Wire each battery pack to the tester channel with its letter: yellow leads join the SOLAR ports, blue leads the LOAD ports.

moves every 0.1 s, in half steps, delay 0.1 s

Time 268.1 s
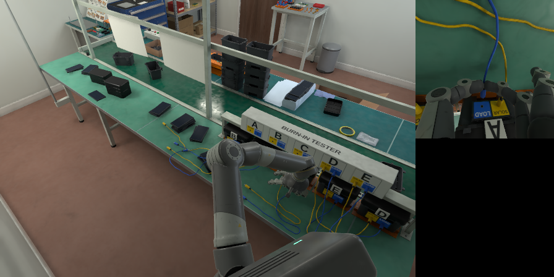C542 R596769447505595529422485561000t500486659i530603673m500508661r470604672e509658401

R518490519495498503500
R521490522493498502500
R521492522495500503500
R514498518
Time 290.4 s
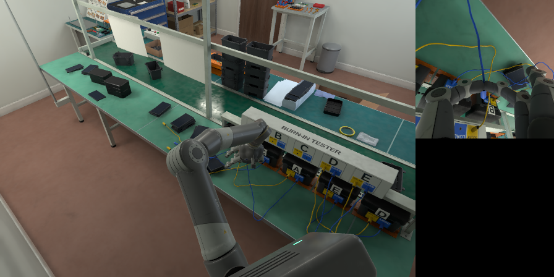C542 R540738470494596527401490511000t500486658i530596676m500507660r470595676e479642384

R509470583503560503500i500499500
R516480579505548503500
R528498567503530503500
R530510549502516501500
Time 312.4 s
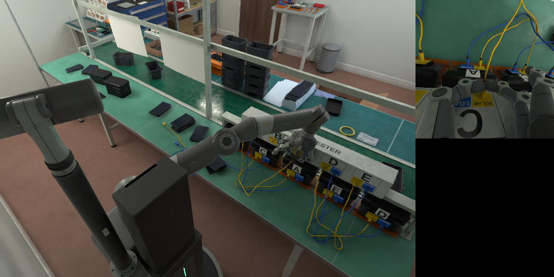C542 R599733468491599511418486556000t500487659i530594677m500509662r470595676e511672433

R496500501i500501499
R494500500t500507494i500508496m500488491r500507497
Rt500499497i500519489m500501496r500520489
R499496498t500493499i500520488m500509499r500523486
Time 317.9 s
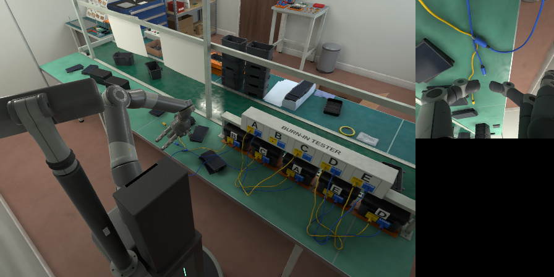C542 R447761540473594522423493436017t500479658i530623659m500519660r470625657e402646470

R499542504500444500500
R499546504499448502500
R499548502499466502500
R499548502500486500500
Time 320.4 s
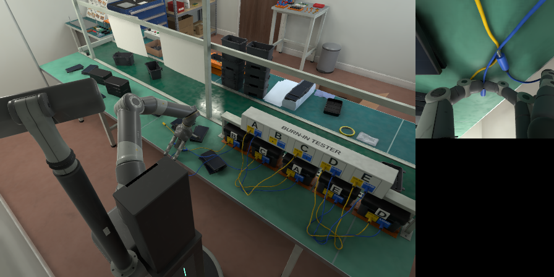C542 R447779542466594507462493408000t500485658i530617663m500509661r470618662e410661479

R500478500t500512493i500492505m500482488r500492505
R500470500502500501500t500508495i500494504m500487492r500492505
R500460500502500499500t500507496i500495503m500490494r500492505e489478489
R501448498504500499500i500494503r500492505e484470483
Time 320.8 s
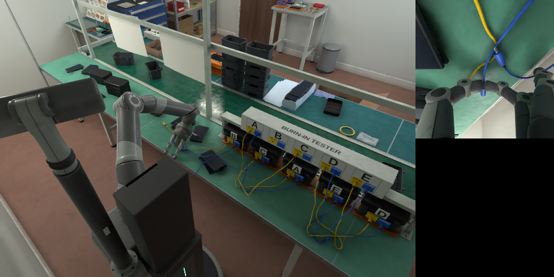C542 R447775542466594507461493408000t500485659i530607670m500508661r470608669e410658478

R498448499504500499500i500496502r500492505e488468482
R500464500502500499500i500496502r500492504e495478488
R500484500i500496502
hold
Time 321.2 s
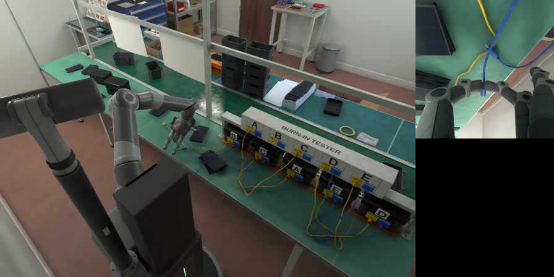C542 R447764541467594510461496408000t500485659i530602673m500508661r470599675e407652475

R500498500
Ri500497501r500498501
hold
hold
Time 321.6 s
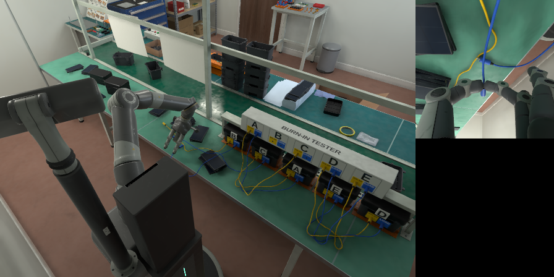C542 R447764541467594510461496408000t500485659i530597675m500508661r470595676e407652475

R507480489501510502500i500498501
R518458478503522505500
R530430465506536510500
R537412454507546512500
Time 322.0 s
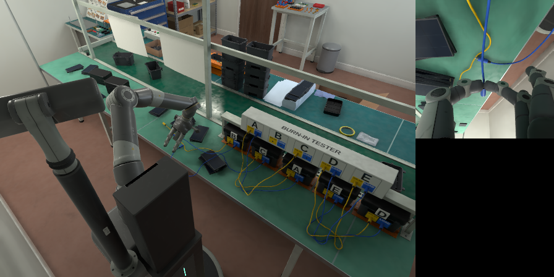C542 R450757538466593516451496413000t500485659i530595676m500508661r470594677e407647472

R542400449510552511500m500489493
R543400447510554511500t500509495m500487492
R545402446510554511500t500510494m500485491e498422421
R550406443510552509500t500511493m500484489e495430416
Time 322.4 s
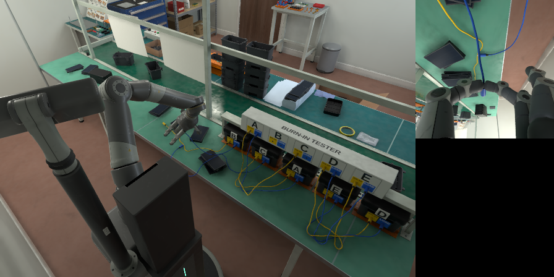C542 R459735528469588537420497440000t500486659i530595677m500508661r470594677e409628458

R560416437511550507500t500512492m500482488e499436417
R568426431511546505500t500513492m500480487e504446422
R574436431509544504500
R576442431510544503500
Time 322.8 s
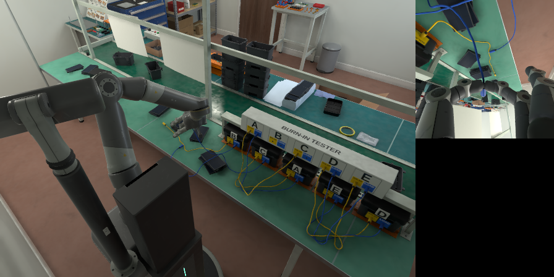C542 R474717513482582554404496474000t500486659i530595677m500508661r470594677e409613439

R579444430508542502500e496474443
R581448428508540502500e489486462
R587458430504538499500e497492481
R591472429500532500500e514494495
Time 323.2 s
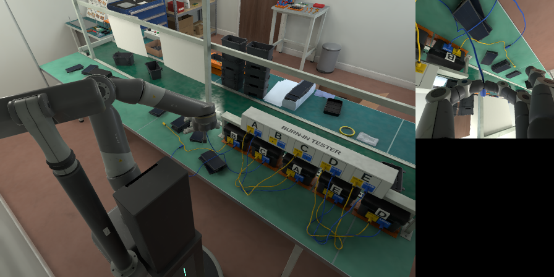C542 R492705497499578563400494506000t500485659i530595677m500508661r470594677e409607426

R595488432496524501500
R596500434493520502500t500512492i500499500m500483488r500499500
R591504439491516502500t500511493m500484490e562494500
R581504445491514502500t500512492m500482488
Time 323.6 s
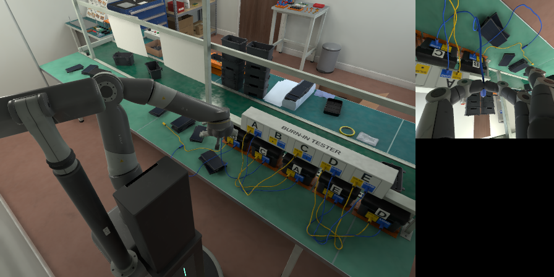C542 R513703482509580560403492524000t500485659i530594677m500508661r470593677e417605426

R576504446493514502500t500513491m500481487r500501500
R576506448493514502500t500513492m500482488e547520548
R576504448493512504500t500509494i500499500m500487492r500499500e545538578
R583506443493514504500t500507495m500490494e558554592
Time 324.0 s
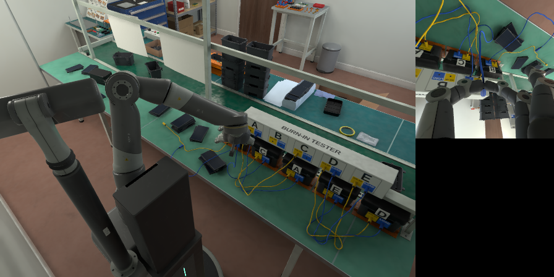C542 R530704470512583555406491534000t500485659i530593677m500508661r470594677e430607430

R594508436493516504500e575556576
R599510431493518504500i500501500r500501500e589542540
R601510432493518504500i500502500e594532513
R600520442492514506500t500508495m500489493r500501500e600540506
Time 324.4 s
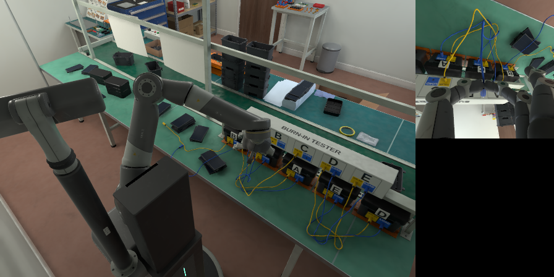C542 R551706455515586548412490546000t500485659i530593677m500508661r470593677e446617445

R600536458490510508500t500509494m500487492r500501500e604552507
R602550473488508507500t500511493m500485490e606562507
R602556482487506509500t500509494m500487492e607570502
R601562487487504509500t500511493m500485490e608578491
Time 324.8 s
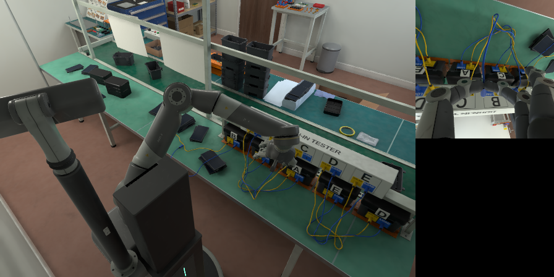C542 R574715447511591540416488553000t500485659i530594677m500508661r470595677e470629446

R600568489490504508500t500512492m500483489e602584482
R590564503492502506500t500513492m500481488
R574552524495502503500t500513491m500481487
R551536532
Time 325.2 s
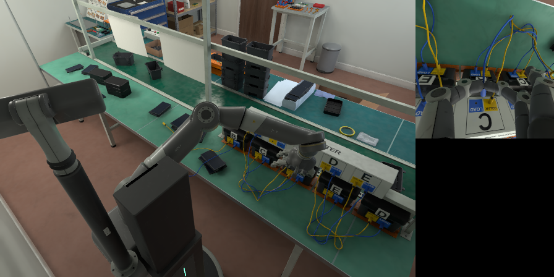C542 R595730446504594533418485555000t500486659i530594677m500508661r470595677e494647442

R528518526499500498500
R512504516
Rt500512492m500483489r500499500
Rt500508494i500499500m500489493
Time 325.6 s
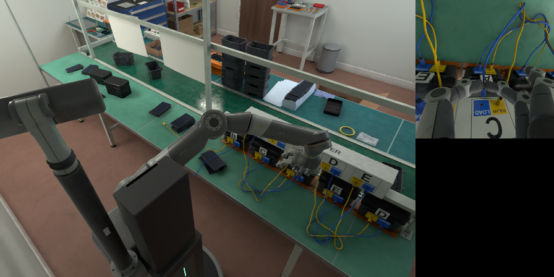C542 R601734450505595531418486555000t500486659i530594677m500508661r470595677e500655440

Rt500507495m500490494
hold
Ri500501500
R500500500
hold
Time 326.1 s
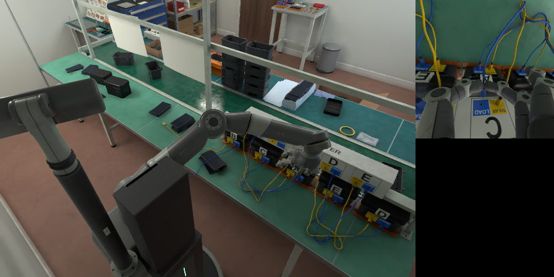C542 R600733451505595532418486555000t500485659i530595677m500508661r470594677e500655440

hold
R507498506
R516494517497500503500
R521492522495500505500
R523492523495500503500
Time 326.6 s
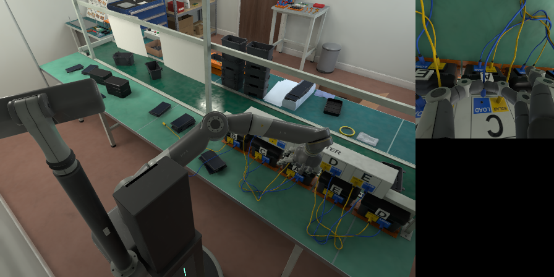C542 R603733453504595530418486555000t500485659i530594677m500508661r470594677e501656439

R518496519498500501500
R510502515
R507506514
R507508514
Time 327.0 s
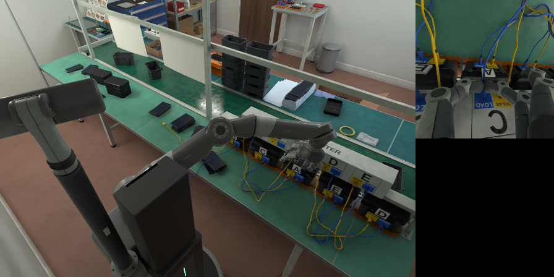C542 R606733457502596528418486556000t500485659i530594677m500508661r470594677e506661436

R508506510
R506500510
R501496513t500508496m500488493r500501500
R498494516t500509495m500486491
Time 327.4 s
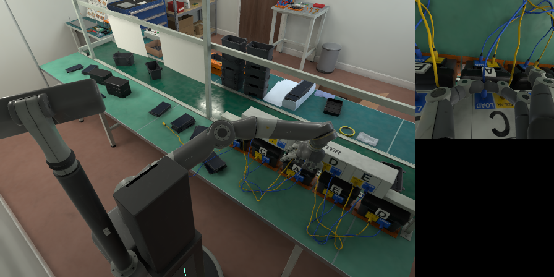C542 R607734458502596528418486556000t500486658i530594677m500508661r470594677e507663435

R499494518t500510494m500484490
R505496522t500511493m500483489
R508496525t500513492m500481487
R508494525
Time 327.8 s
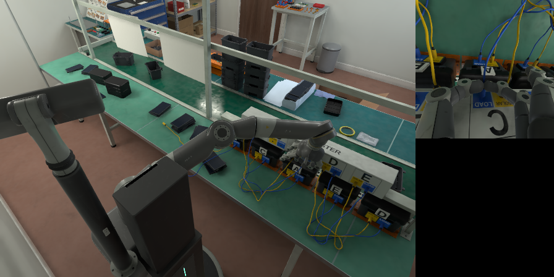C542 R607733460502596528419486556000t500486659i530594677m500508661r470595677e507664435

R505494520
Rm500480487
R507496520
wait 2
R499496510
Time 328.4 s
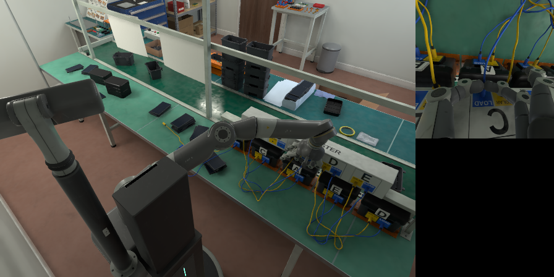C542 R607733460502596527419486557000t500486659i530594677m500508661r470595677e508665435

R493498502502498499500i500500499
R494500500t500509494i500508496m500487491r500508496
Rt500500497i500520489m500501496r500520488
Rt500494499i500527483m500510499r500520488
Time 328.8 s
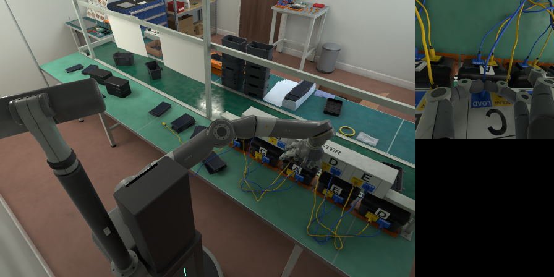C542 R607733461502596528419486556000t500486659i530596676m500507661r470596676e506663436

Rt500493499i500521485m500512500r500516489
Rm500511502r500514489
Rt500497500m500504501
Ri500502498r500506495
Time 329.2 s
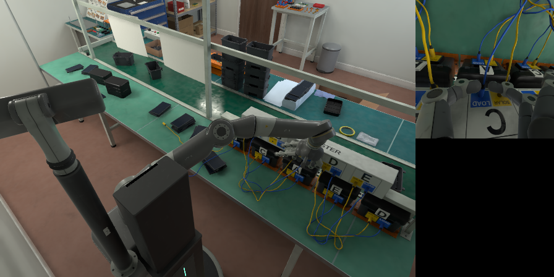C542 R606733461502596528418486556015t500480658i530623659m500518660r470619662e506663436

hold
hold
hold
R488494484
R473486470
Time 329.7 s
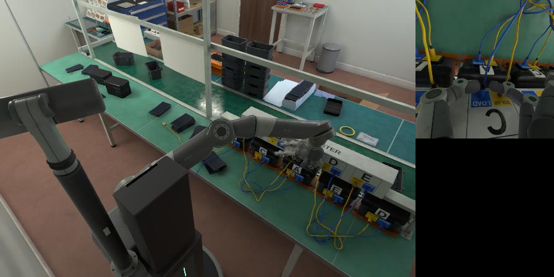C542 R607733461502596528418486556017t500479658i530624657m500519660r470625657e506663436

R457470460500498500500
R441460464498496499500
R421462500498488499500
R404472543500480500500
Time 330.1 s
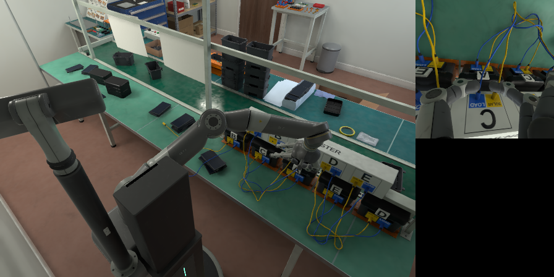C542 R598728453503596528417486555017t500479658i530624657m500519660r470625657e498652441

R399480568500476500500
R401486575498476499500
R403488578498476499500e420470543
R405490578500476500500e424476538
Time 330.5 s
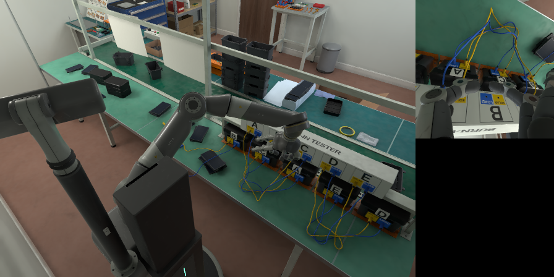C542 R576723465500596529409487540017t500479658i530625657m500519660r470625657e479640451

R405490578502476501500e426476530
R403494576500476500500
R403496576500476500500
R405498576502476501500
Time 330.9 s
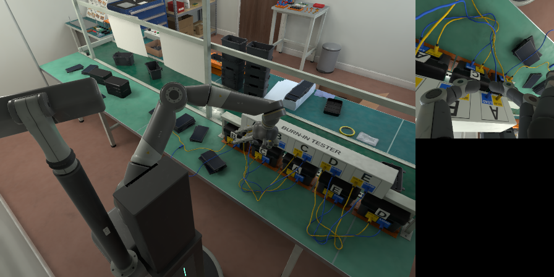C542 R554721482496596529403489523017t500479658i530625657m500519660r470625657e461635459

R405498576502476501500
R405498576500476500500
R405498576500474500500
R403500576502474501500
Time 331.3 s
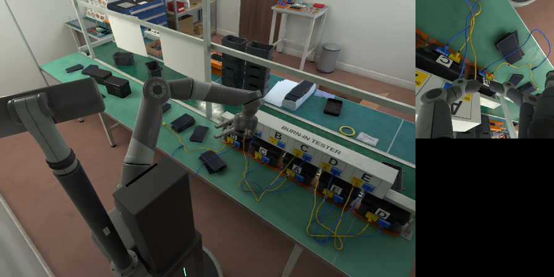C542 R533720500491595529401489504017t500479658i530625657m500519660r470625657e445631461

R403500576502476501500e444500508
R405500576502476501500
R405500578502476501500
R405500576502476501500
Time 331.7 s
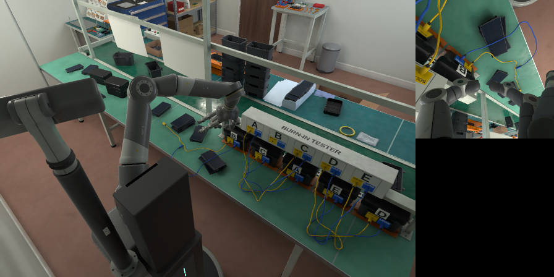C542 R511720517486595527402490485017t500479658i530625657m500519660r470625657e432630462

R405504576502476501500
R405512576502476501500
R408518575502476501500
R408526573504478501500
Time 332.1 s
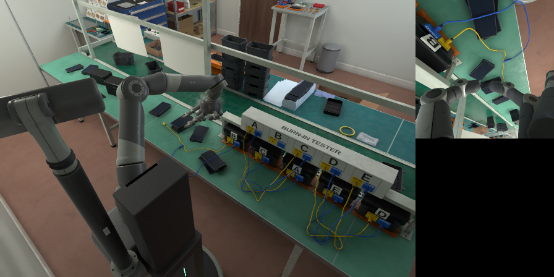C542 R490722534481595525406490467017t500479658i530625657m500519660r470625657e423631463

R408532573504478501500
R410540573502478501500e471538525
R411546571502478501500
R414552568504478501500
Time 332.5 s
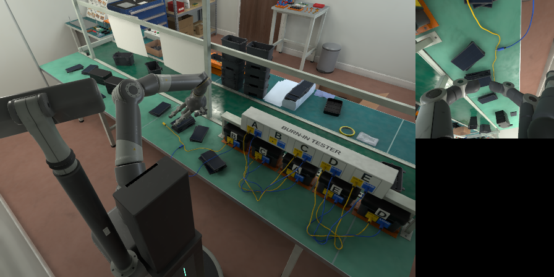C542 R469729550477595523413491451017t500479658i530625657m500519660r470625657e417638468

R416552567504478501500
R416554569504478501500
R413554570504480501500
R416554569504480501500
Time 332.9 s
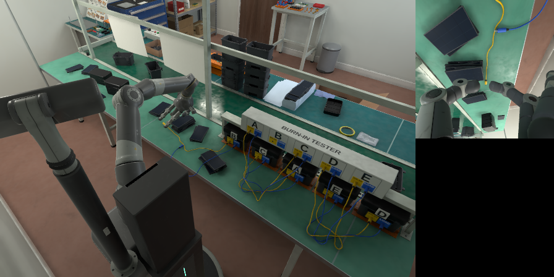C542 R449741566473594519423491436017t500479658i530625657m500519660r470625657e413649474

R416552569504478501500
R418552569504480501500
R426546561504482501500
R439538550504484501500
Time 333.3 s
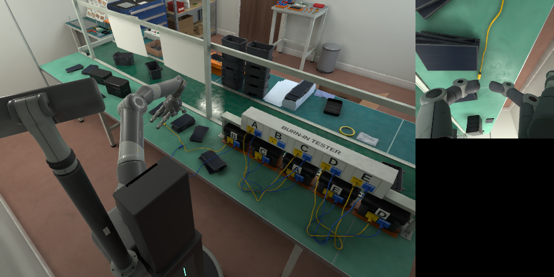C542 R430753581470594516435492425017t500479658i530625657m500519660r470625657e414664481

R462526533502490501500
R478514519502496501500
R494504509
R499500502502500501500
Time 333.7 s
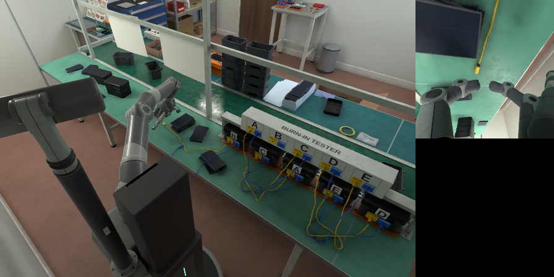C542 R420759589468594514442492419017t500479658i530625657m500519660r470625657e417676485

hold
hold
hold
R501518502
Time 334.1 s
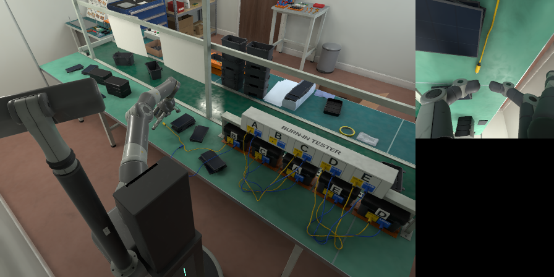C542 R420759589468594515442493419017t500479658i530625657m500519660r470625657e417676485

R503542505500502500500
R506564508500504500500
R506570508502504501500
R503560505502504501500
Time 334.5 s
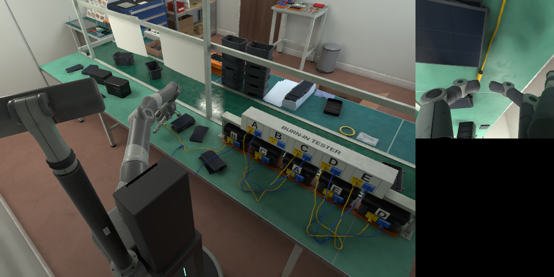C542 R421770590468594515440493420017t500479658i530625657m500519660r470625657e419682486

R501542502
R502526501
R502516501
hold
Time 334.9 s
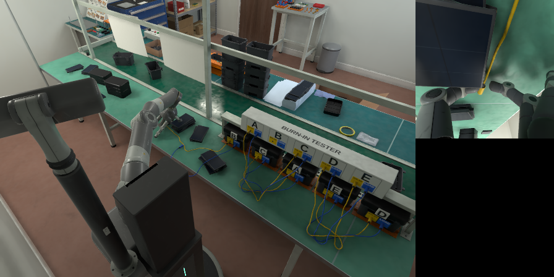C542 R421778591468594516439493421017t500479658i530625657m500519660r470625657e420689487

hold
Rt500504501m500496500
Rt500505501m500495500
Rt500505500m500495500
Rt500504500m500495500
